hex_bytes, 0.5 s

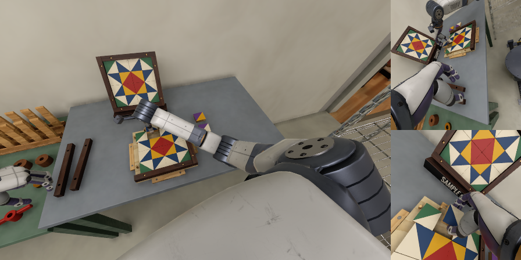R -213 573 464, 0 100 0, -30 0 95, 49, tips 15 14 124, 24 78 125, 7 78 125, -10 42 56, -22 42 51. L -466 471 126, 0 100 0, -65 -1 -76, 38, tips 15 -20 125, 24 -74 125, 6 -73 125, -10 -40 66, -21 -39 59. Base. Head -35 52. Camera 1433, 0 79 61, 100 0 0

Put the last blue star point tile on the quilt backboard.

7F28109567F781B7FFA488008008008008008008008008008008008008008008008008008008008008009A5800800800800800800800800800800800800800800800800800800800800
